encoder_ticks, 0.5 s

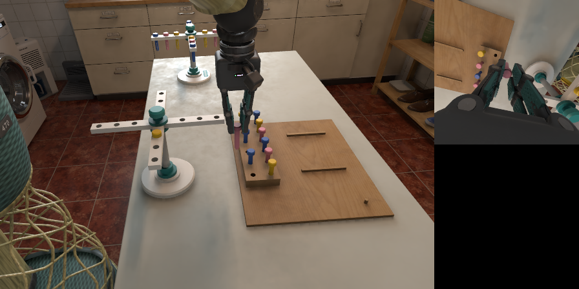R joints 139 18 38 105 -45 -57 142, 712 -59 210, 1 0 -100, -100 3 -1, 17. Torso joints 589. Base. Camera 624 -602 573, 6 78 -62, 99 -10 -2
3629,2258,2484,3238,1531,1397,3666,17,589,0,0,2048

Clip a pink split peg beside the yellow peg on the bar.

3752,2320,2495,3371,1553,1364,3694,0,589,0,0,2048
